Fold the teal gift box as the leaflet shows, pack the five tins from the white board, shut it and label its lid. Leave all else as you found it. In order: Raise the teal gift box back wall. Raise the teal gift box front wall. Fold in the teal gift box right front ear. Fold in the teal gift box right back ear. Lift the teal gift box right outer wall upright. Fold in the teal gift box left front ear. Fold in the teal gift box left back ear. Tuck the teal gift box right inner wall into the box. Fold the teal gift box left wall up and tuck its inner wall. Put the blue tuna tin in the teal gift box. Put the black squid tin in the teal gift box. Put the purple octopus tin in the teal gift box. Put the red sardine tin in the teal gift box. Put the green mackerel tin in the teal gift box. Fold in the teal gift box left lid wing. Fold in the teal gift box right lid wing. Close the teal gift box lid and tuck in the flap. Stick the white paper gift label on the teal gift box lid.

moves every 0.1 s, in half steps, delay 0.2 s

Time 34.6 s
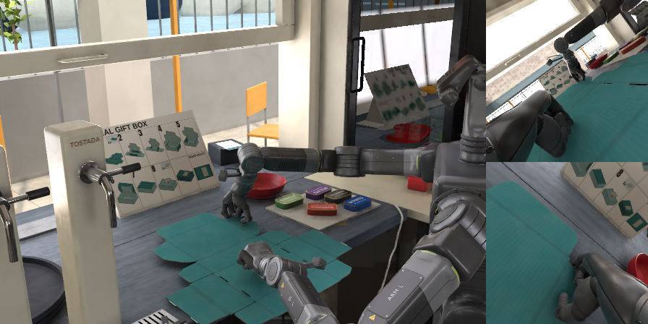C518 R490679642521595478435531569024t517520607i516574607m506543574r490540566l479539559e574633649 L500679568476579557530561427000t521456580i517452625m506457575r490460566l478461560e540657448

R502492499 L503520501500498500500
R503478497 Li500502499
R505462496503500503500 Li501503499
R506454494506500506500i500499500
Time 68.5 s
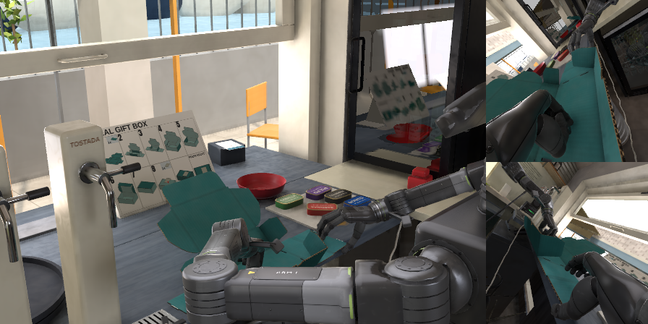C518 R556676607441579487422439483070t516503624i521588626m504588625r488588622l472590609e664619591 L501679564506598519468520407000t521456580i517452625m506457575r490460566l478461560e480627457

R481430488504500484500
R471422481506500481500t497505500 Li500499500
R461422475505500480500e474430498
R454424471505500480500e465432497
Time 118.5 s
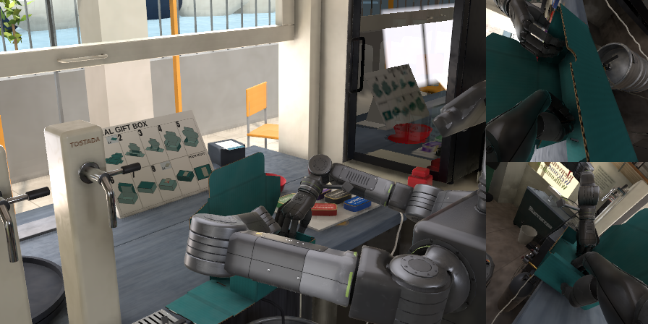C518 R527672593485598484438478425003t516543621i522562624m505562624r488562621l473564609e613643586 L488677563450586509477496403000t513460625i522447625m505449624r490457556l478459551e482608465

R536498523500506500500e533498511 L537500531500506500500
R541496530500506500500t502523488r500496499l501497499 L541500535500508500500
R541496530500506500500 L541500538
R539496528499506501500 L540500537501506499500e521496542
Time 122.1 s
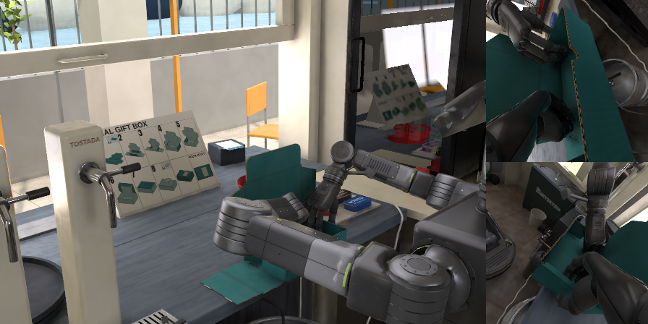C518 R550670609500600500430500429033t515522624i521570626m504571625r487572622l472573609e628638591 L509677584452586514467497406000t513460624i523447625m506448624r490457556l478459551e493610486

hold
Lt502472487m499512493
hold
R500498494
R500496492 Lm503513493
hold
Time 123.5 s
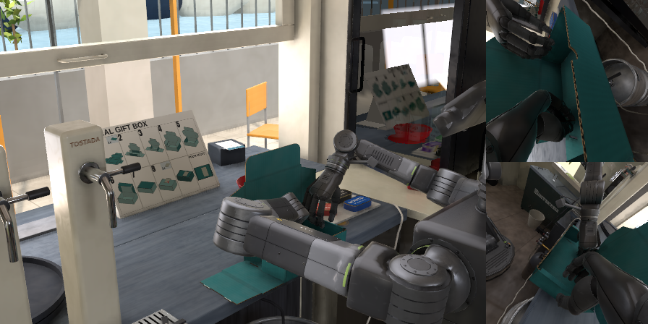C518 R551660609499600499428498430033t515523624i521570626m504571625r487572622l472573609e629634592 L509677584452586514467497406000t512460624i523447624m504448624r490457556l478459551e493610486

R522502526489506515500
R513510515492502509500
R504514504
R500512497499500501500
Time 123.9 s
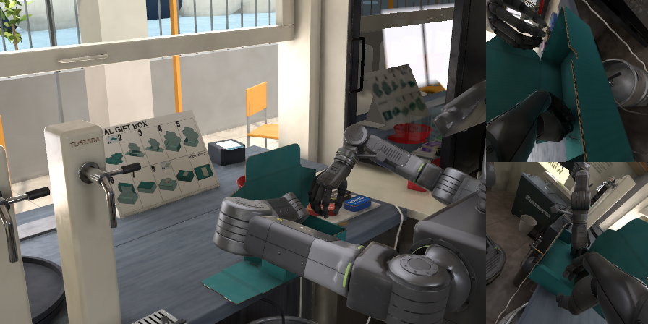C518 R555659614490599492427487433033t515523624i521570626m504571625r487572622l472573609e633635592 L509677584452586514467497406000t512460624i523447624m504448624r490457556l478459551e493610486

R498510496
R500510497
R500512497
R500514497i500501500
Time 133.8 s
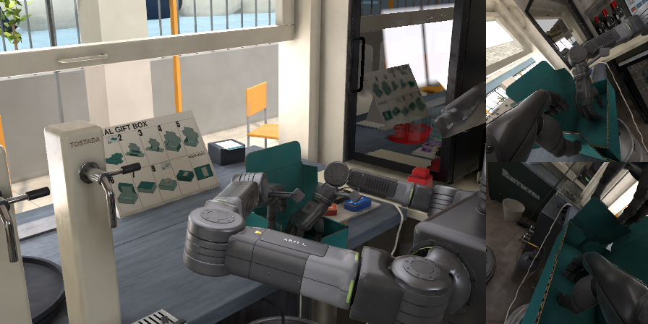C518 R536678595500600500414500450031t515525624i521571625m505571625r487572622l472573609e628644589 L516645576512593535470537412067t515494625i521412626m504412625r487412622l472410609e482603463

Rt499496500m500499500
L501498499t501499500
Rt499497501
Rt500497501
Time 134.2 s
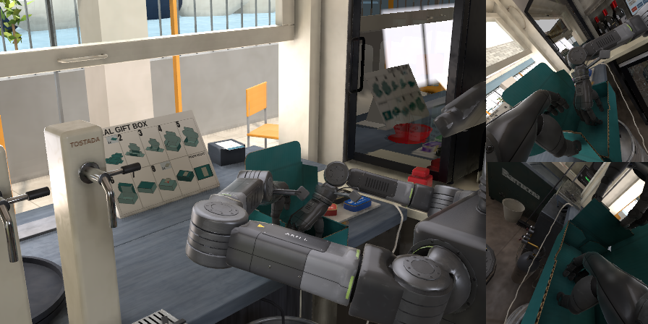C518 R536678595500600500414500450033t515523624i521571625m504571625r487572622l472573609e628644589 L517644576512593536470537412066t515493625i521412626m504412625r487412622l472410609e482602464

L495502493
Ri500504501 L472508474
L447514454t501500500
Ri500503501 L431516439
L428512431501504499500
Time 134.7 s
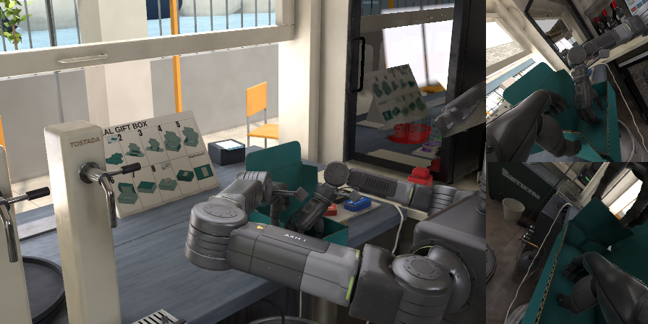C518 R536678595500600500414500450033t515523624i521571625m504571625r487572622l472573609e628644589 L514645573512593536470537412066t515493624i521412626m504412625r487412622l472410609e480605458

L426506427504506498500e483544421
L426500424504508498500t499500500e488538421
L426498424504508498500e493530425
Re499510499 L435498432501508499500t499501500e498530438
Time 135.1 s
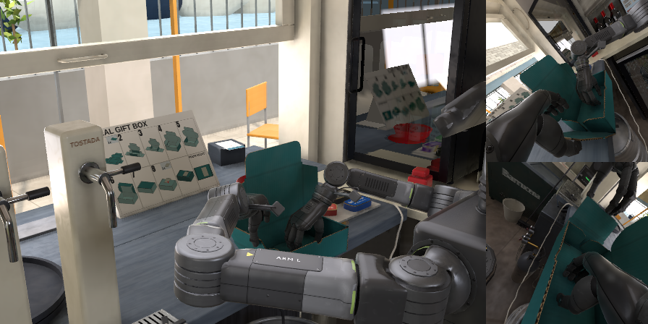C518 R536678595500600500414500450033t515523624i521571625m504571625r487572622l472573609e628644589 L499648560513592537469539414067t516493624i521412626m504412625r487412622l472410609e477614443

L460496458
L487496485500502500500
hold
Ri501505501
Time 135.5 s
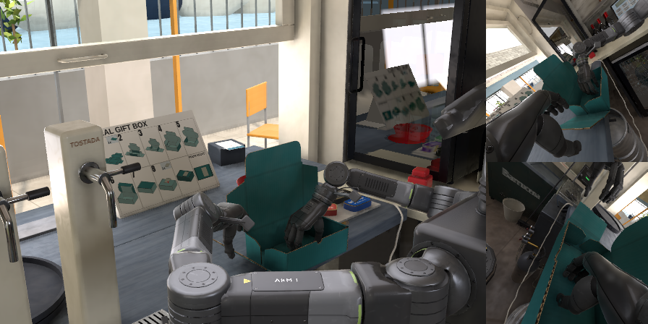C518 R536678595500600501414500450033t515522625i521570625m504571625r487572622l472573609e628645589 L489647548515591538465541416067t515494624i521412626m504412625r487412622l472410609e477618434

hold
hold
R507506498 L481524491501506501500
R508496500 L461550480503512503500
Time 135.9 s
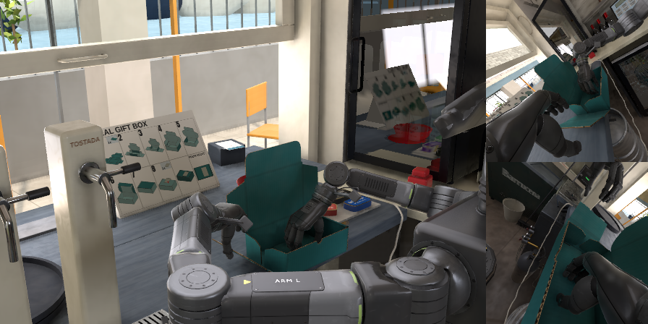C518 R536678595500600501414500450033t515522625i521570625m504571625r487572622l472573609e628645589 L489647549515591538465541416067t515494624i521412626m504412625r487412622l472410609e477618434

R512490508500502497500 L447568472503516503500
R513488518501504499500t500501499 L449564472503516503500
R515496519500506500500t500502499i500499499 L470556486503512503500
R512508514i499497499 L493546502503510503500e502520518
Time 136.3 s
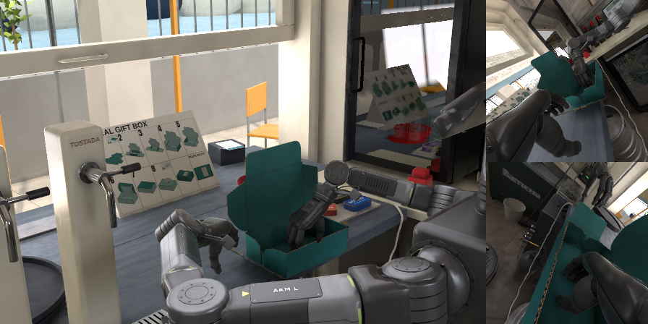C518 R538677597502600501413502451037t515520625i522575626m504571625r487572622l472573609e629644590 L480659545517591538457542420067t515494624i521412626m504412625r487412622l472410609e477626433

R507518507500502500500t500501500i499497499 L513536515501508501500e502514524
R504520504 L519524520500506500500
R504520501i500498500 L521502525501506499500
L521478530506510497500
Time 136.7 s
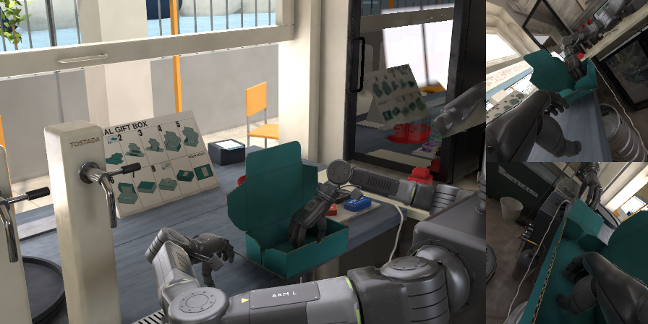C518 R539678599500600500412501452034t515522624i521572625m504570625r487572622l472573609e630644589 L480666546519590538452543423067t515494624i521412626m504412625r487412622l472410609e478630437

L523466534510514495500
Rt500501500i499498500 L527464536511518494500
L528468534512520492500
Ri499498501 L531472537514522491500
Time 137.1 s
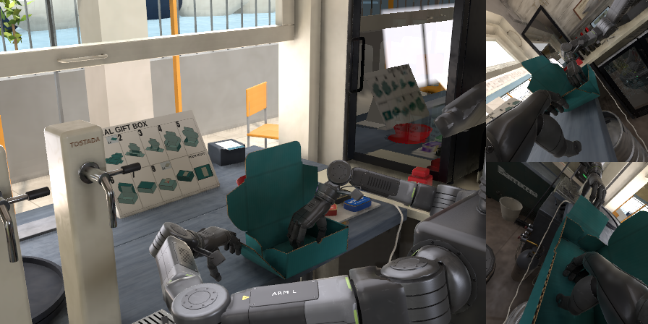C518 R539678598500600500412500452034t515522624i521572625m504570625r487572622l472573609e630644589 L484661552525588541447548430067t515494624i521412626m504412625r487412622l472410609e478631444

Rm499501501 L533482538512522490500
Rt500502501 L536490541511522491500
Ri500498500 L536498541510522493500
L538502541508522494500e527528568
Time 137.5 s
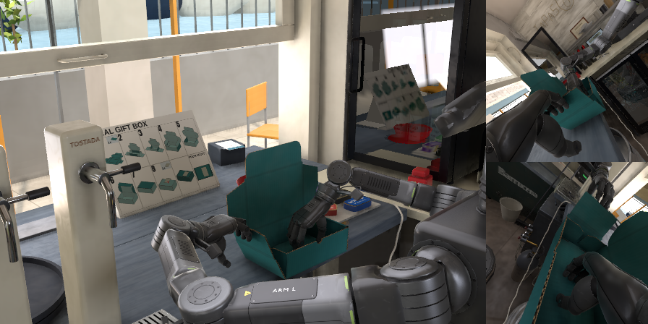C518 R538678598500600500412500452033t515522624i521570626m504571625r487572622l472573609e630644589 L490657559537582544441557443067t515494624i521412626m504412625r487412622l472410609e481634455

Rt500501500 L540504542504520496500e531524567
Ri499498500m500500499 L538506538503516497500e528516558
L525502526e516504536
hold
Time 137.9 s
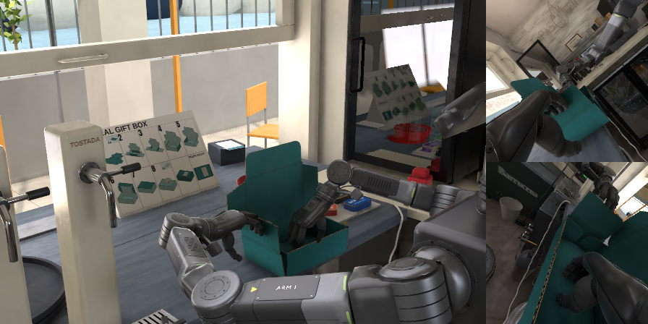C518 R538678598500600500412500452033t515523625i521571626m504571625r487572622l472573609e630644589 L498658567546579542436562454067t515494624i521412626m504412625r487412622l472410609e486639468

L503498503499500501500
hold
hold
Rt500500499
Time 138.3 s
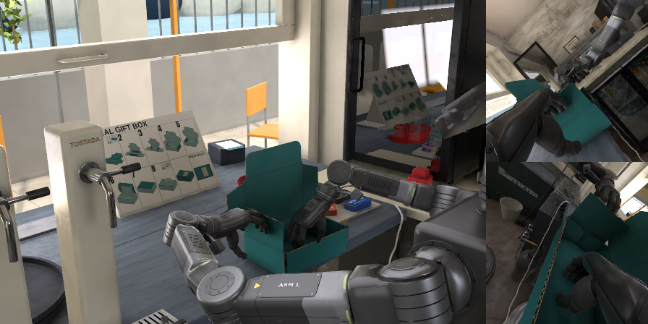C518 R538678598500600500412500452033t515523625i521571626m504571625r487572622l472573609e630644589 L499658569546579541435561455067t515494624i521412626m504413625r487412622l472410609e486639470

hold
L501500501m500499500
hold
Ri500499500
hold
Rt500500501
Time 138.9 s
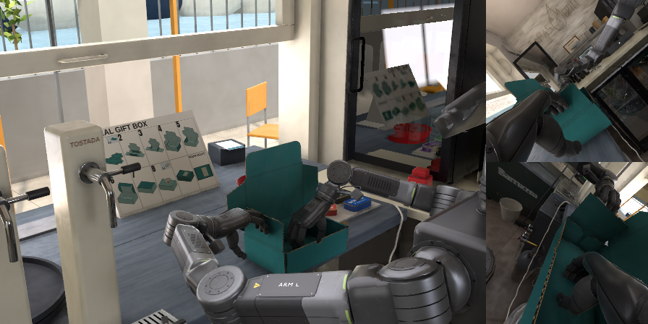C518 R538678598500600500412499452033t515523624i521571625m504571625r487572622l472573609e630645589 L499658569546579541435561455067t515494624i521412626m504412625r487412622l472410609e486639470

hold
Rt500499501 L506500505
L513504509
L520506513
L522508515499498501500
Rt499498500 L520508516496498504500
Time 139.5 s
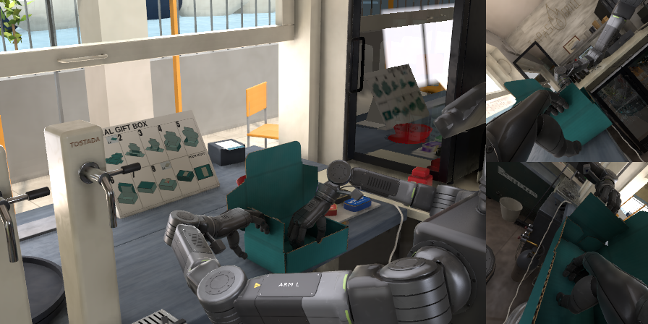C518 R538678598500600500412500452032t515524624i521571625m504571625r487572622l472573609e630644589 L500659570546579541435561455067t515494624i521412626m504412625r487412622l472410609e487639471

L520510516493500507500
L520512516491500510500
Ri499499500 L520516516486500515500
L518520513484500518500
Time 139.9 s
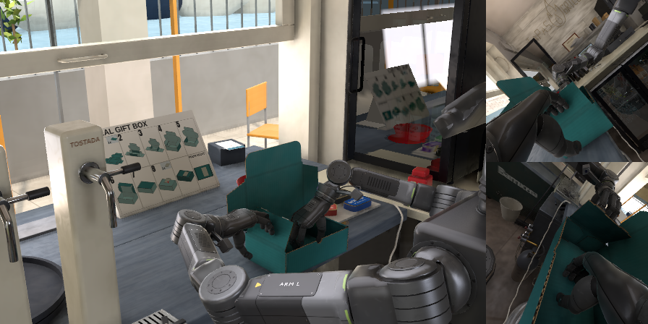C518 R538678598500600500412500452033t515523624i521570625m504571625r487572622l472573609e630644589 L504660572544581539434558453067t515494624i521413625m504412625r487412622l472410609e488639473

Rt499498501i499500500 L515522511485500519500
L510520507488500516500
Lm500501501
Lm500501501
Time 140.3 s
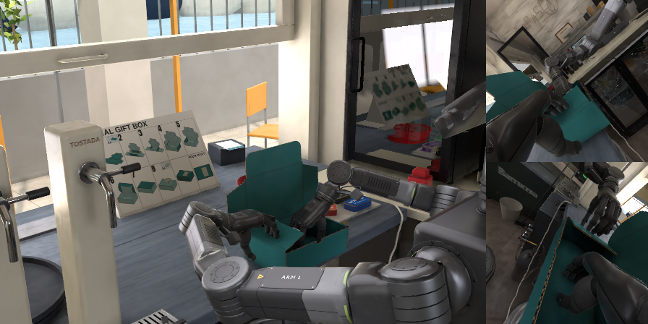C518 R539678598500600500412500452032t515524624i521571625m504571625r487572622l472573609e630644589 L506664574535588532429547448068t515494624i521412626m504411625r487412622l472410609e489636476

Rt500496500 Li500501500
hold
Rt500495500 L503504503
L512506508496500504500m500502500
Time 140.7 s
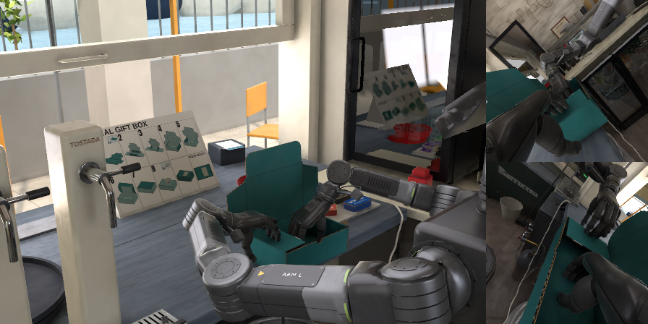C518 R539678598501600500412501452032t515524624i521571625m504571625r487572622l472573609e630644589 L506665574533589530428545447067t515494624i521412626m504412625r487412622l472410609e489635476

L519506515493500507500
L525506520492502509500
L525506520492500509500
Ri500500501 L525504520493500507500e511484521
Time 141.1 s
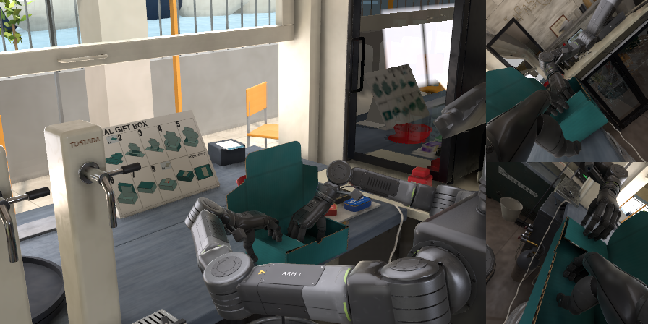C518 R538678598500600500412500452033t515523624i521570625m504571625r487572622l472573609e630644589 L508665576531591528426541446067t515494624i521413625m504413625r487412622l472410609e490634479

L522502518495500506500e509482517
L516502512m500500501e508490512
Rt499497501 Lm500499500
hold
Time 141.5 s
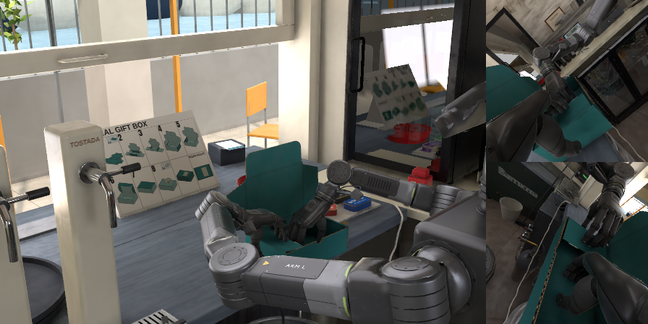C518 R538678598500600500412500452034t515522624i521571625m504571625r487572622l472573609e630644589 L512666579527593524425536445066t515494624i521413625m504413625r487412622l472410609e492632482

hold
hold
hold
L501500501499500501500t500498500i500499500r500503500l500502500
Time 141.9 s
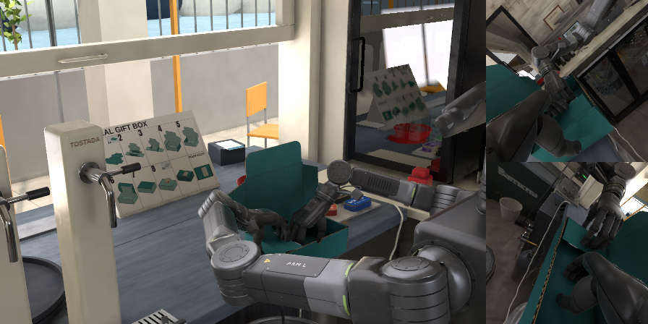C518 R538678598500600500412500452034t515522625i521571626m504571625r487572622l472573609e630644589 L513667580527593524425536445067t515494624i521413625m504412625r487412622l472410609e492632482

L501500501497500503500t500495500r500505500l500504500
L503500503496500504500l500504500
L506500503495500506500t500496500r500505500l500505500
Rt499498501 L506504503493500507500t500496500r500505500l500505500
L504508501493500510500t500496500r500505500l500505500
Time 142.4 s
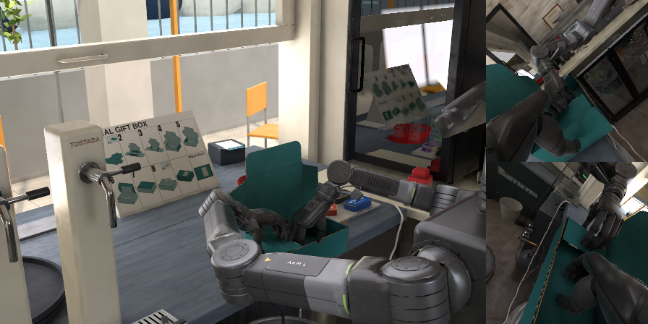C518 R538678598500600500412500452034t515522625i521571626m504571625r487572622l472573609e630644589 L513667580525594522424533444063t515490624i521412625m504412625r487417622l472415609e492631483

Rt499498500 L501516501492500509500t500496500r500505500l500505500
L500520500492500509500t500495500i500503500m500502500r500497500l500496500
L499522499492500509500t500494500i500504500
Ri500500499 L499518499492500509500
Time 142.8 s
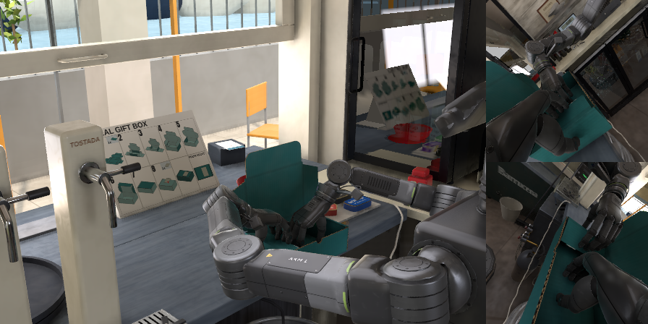C518 R539678598500600500412500452033t515523625i521571626m504571625r487572622l472573609e630644589 L513669580520596517422526443060t515487625i521412625m504412625r487421622l472421609e493629485

L497516497492500509500t500495499i500505500m500503500r500502500l500501500
L497514497492500509500t500495499i500505500m500504500r500501500l500503500
L498512496493500510500i500505500m500505500l500503500
L498510496493500510500t500496500i500505500m500504500r500501500l500503500
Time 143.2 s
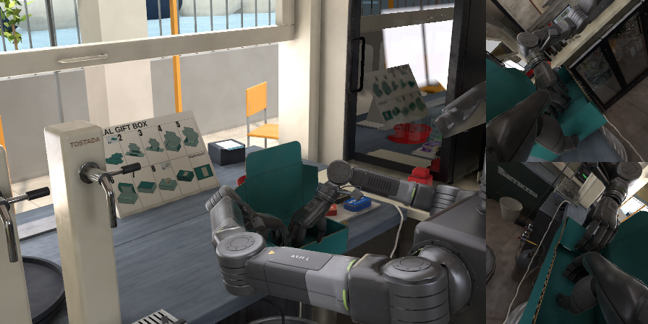C518 R539678599501600500412501452034t515523624i521572625m504571625r487572622l472573609e630644589 L512672579514598512421519442052t515482624i521415625m504415625r487418622l472416609e494628486

L497506497492500509500t500496500m500504500l500503500
Ri500498501 L496504496492500509500t500496500i500504500
Rm500500501 L496502496492500509500t500496500i500504500m500503500r500501500l500503500
L497502494492500509500i500504500m500503500
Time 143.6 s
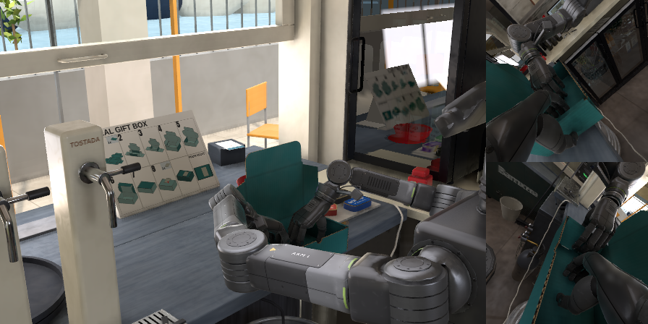C518 R539678599501600501412501452034t515523624i521572625m504571625r487572622l472573609e630644589 L512674579509599507420511441043t515477624i521419625m504419625r487420622l472421609e495627488

L497500497492500509500t500497500i500505500m500503500r500501500l500503500
L496498496493500510500t500497500m500503500
Lt500497499i500505499m500504499r500501500l500503500
Rt498498500i499498500 Lt500497499i500505499
